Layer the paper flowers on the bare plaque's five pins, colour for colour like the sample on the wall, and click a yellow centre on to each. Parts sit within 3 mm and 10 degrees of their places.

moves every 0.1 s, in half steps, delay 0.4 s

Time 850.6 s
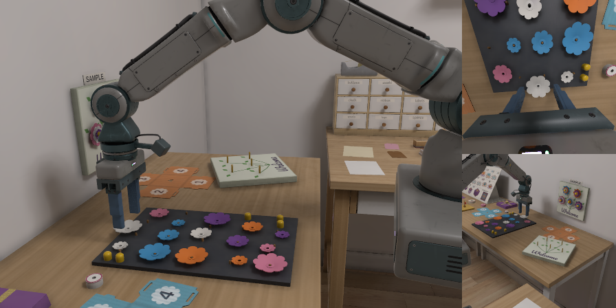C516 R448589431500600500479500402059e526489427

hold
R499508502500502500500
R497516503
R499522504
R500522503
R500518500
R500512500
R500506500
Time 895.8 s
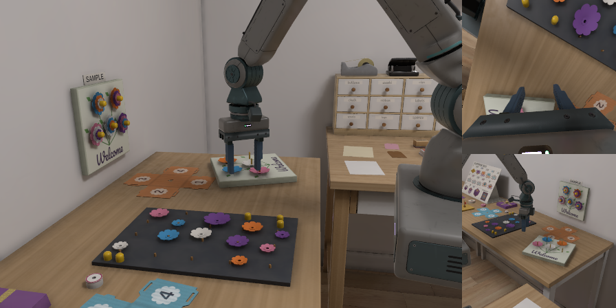C516 R506581472500600500405500470058e554457435

R466526416499512502500
R477528438499508502500
R485524469
R495516488
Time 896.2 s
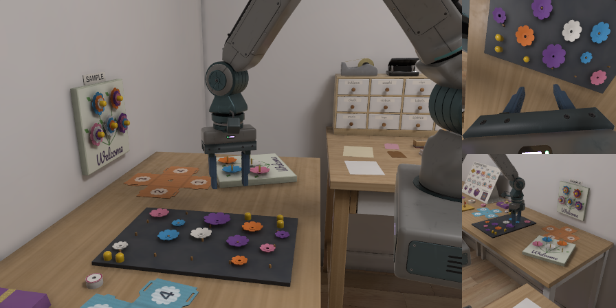C516 R497583450501600500402501482058e550459423

hold
R502502501
hold
hold
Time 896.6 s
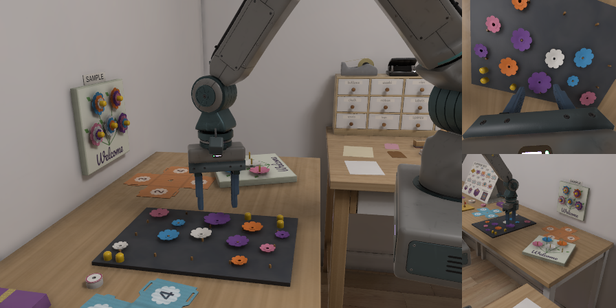C516 R493588439500600500401500487058e547463419

hold
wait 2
R498510499
R497522497
R497528497
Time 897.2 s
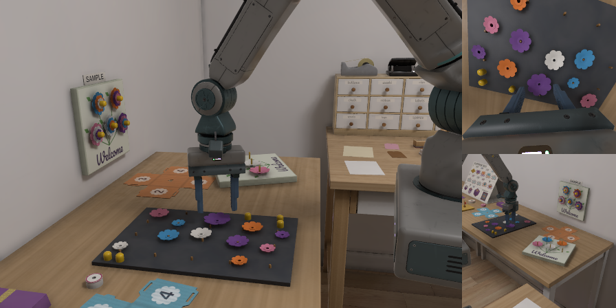C516 R493589439500600500401500487058e547463419

R500524497
R501516498
R500512500
hold
R500502500
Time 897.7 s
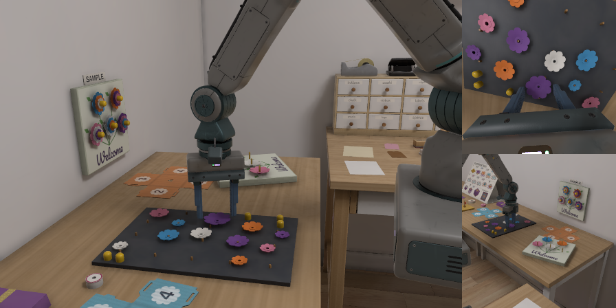C516 R493593438500600500401500487058e544465419

hold
R500500500500500500497
R500500500500500500496
hold
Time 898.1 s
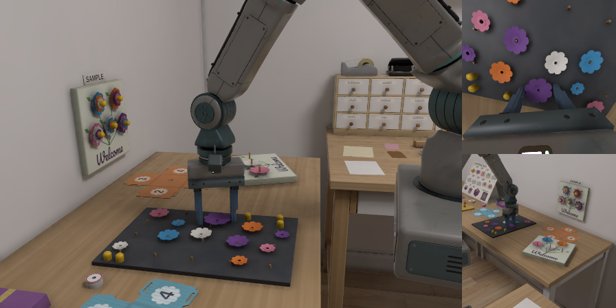C516 R493595438500600500401500487058e543466419

R502500501500500500497
hold
hold
hold
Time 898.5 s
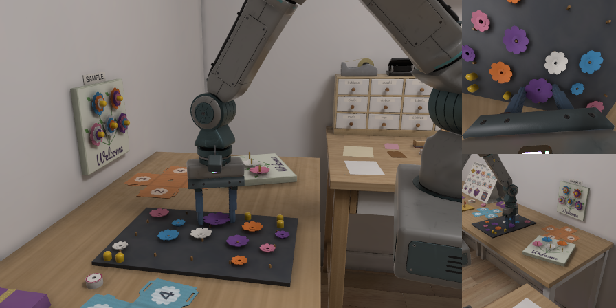C516 R493595438500600500401500487054e543466419

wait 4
R500496500
R500492500
R500484500
R502478501
R502470513500496500500
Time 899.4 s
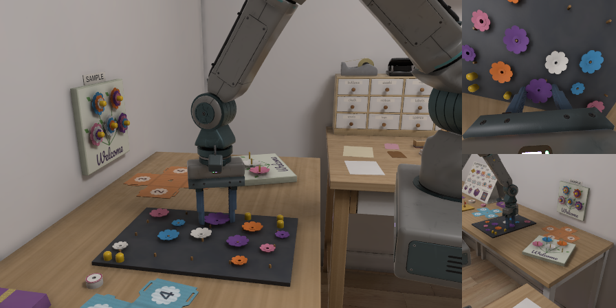C516 R493595438500600500401500487052e543466419

R507462529500492500500
R513462561500488500500e520480525
R521466589500486500500e516482540
R523474606501486498500e511486554
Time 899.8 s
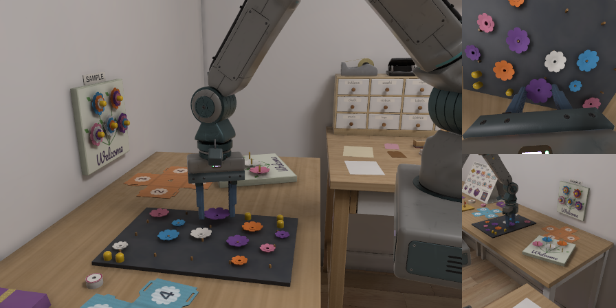C516 R493590439500600500401500486052e546464419

R524480610501486498500e509492560
R525486613500488500500
R527490613500488500500
R526492614500488500500
